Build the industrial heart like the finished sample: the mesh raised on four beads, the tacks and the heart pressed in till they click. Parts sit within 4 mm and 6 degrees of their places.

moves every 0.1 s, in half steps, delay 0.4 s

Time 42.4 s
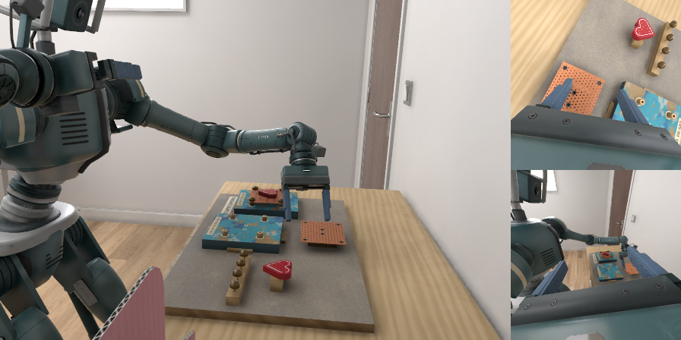C514 R446507418527507596594476476110e400570377 L538589496505582443400500492087e475558573

L512506503500504500500
L506504501
hold
hold
hold
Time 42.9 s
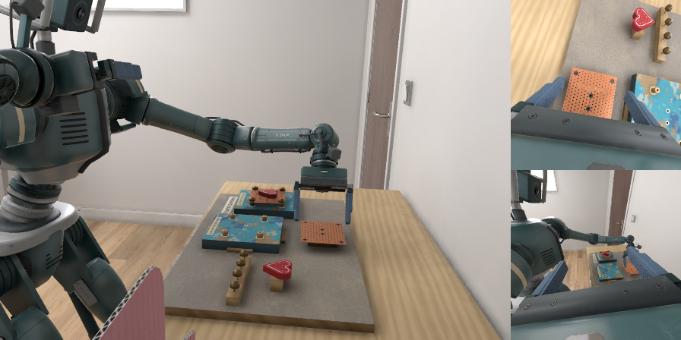C514 R446507418527507596594476476110e400570377 L545590497494582443401501511110e480552562

hold
L502512500
L502526500502500499500
L500532500
L502530500500500500500
L502528500
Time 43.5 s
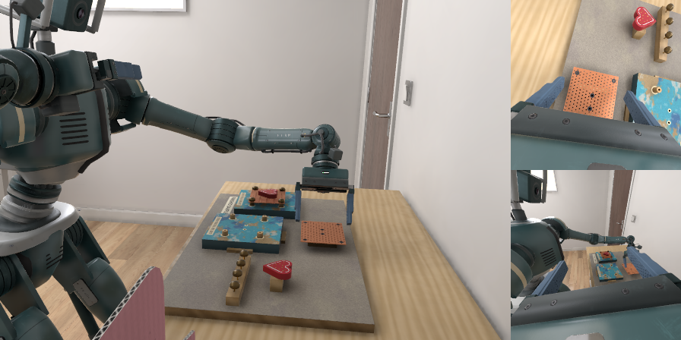C514 R446507418527507596594476476110e400570377 L546591497494582443401500511110e481552561

L500524500
L498514500
L500504500
hold
L500500500
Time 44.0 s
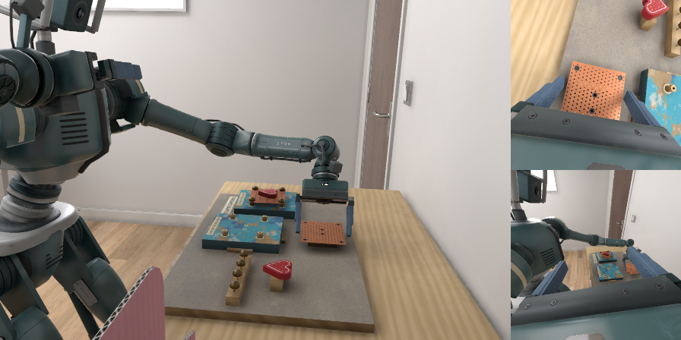C514 R446507418527507596594476476110e400570377 L546599497494582443401500511110e480554559

L500500500500500500489
hold
hold
hold
hold
L500500500500500500493
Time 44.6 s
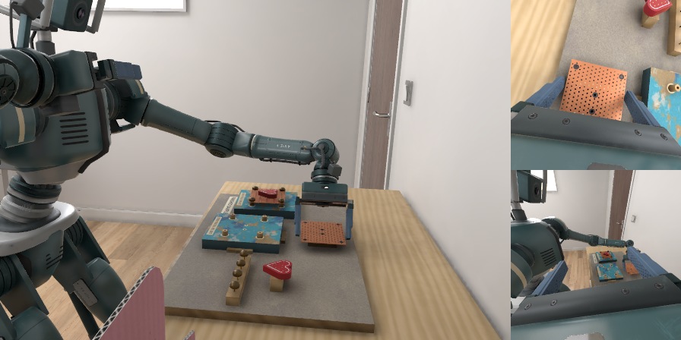C514 R446507418527507596594476476110e400570377 L546600497494582443401501511107e480555559

L500500500500500500504
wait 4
L500478500
L494456501
L467452502
L434466509
L411484511
L401494511
L399500510
